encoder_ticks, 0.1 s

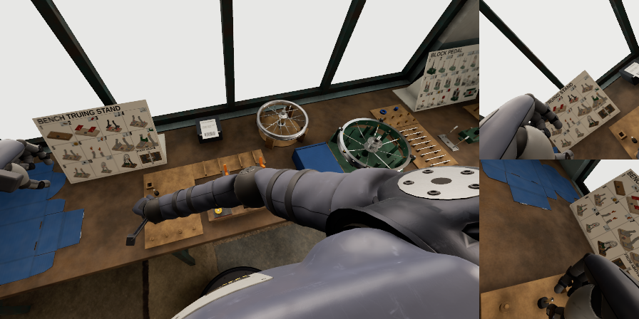R joints 42 -8 -93 47 15 -36 56, 488 152 65, 0 0 -100, 84 54 0, 8, tips 15 30 125, 15 63 125, 6 43 75, -10 40 66, -21 39 60. L joints 22 40 -9 130 39 -87 20, 504 238 457, 21 -4 -98, -94 25 -21, 21, tips 15 -22 124, 15 -72 125, 7 -43 74, -10 -40 66, -21 -39 59. Torso joints 904. Base. Head -27 57. Camera 113 -32 852, 49 -25 -84, -45 -89 0
2527,1956,990,2578,2222,1639,2690,8,15,30,125,15,63,125,6,43,75,-10,40,66,-21,39,60,2299,2501,1949,3528,2496,1056,2273,21,15,-22,124,15,-72,125,7,-43,74,-10,-40,66,-21,-39,59,904,0,0,2048,1742,2694

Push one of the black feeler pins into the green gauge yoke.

2513,1931,990,2510,2215,1683,2684,8,15,30,125,15,63,126,6,43,75,-10,40,66,-21,39,59,2299,2501,1949,3529,2496,1056,2273,20,15,-22,124,15,-72,125,7,-43,74,-10,-40,66,-21,-39,59,904,0,0,2048,1743,2694
